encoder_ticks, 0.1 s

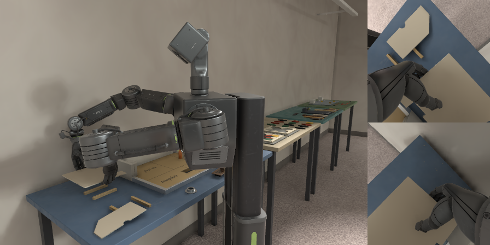R joints 104 47 -127 74 -65 70 -113, 536 -302 106, -46 54 -71, 46 -54 -71, 62, tips 13 3 105, 18 78 105, 3 76 105, -11 78 102, -23 78 91. L joints 81 -4 -95 89 -110 74 46, 442 -190 108, 51 -61 -60, 40 -45 80, 63, tips 13 -2 105, 18 -77 105, 4 -77 105, -10 -77 102, -24 -79 90. Torso joints 767. Base. Camera 243 893 527, -14 -97 -19, -99 15 -2
3228,2586,606,2893,1310,2846,762,62,13,3,105,18,78,105,3,76,105,-11,78,102,-23,78,91,2971,2001,969,3064,798,2888,2576,63,13,-2,105,18,-77,105,4,-77,105,-10,-77,102,-24,-79,90,767,0,0,2048

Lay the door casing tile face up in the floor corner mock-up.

3286,2632,582,2992,1299,2833,954,61,13,2,105,18,76,105,3,76,105,-10,75,102,-23,79,91,3022,2078,962,3095,892,2845,2375,61,13,-2,105,18,-74,105,4,-77,105,-10,-76,102,-24,-79,90,768,0,0,2048
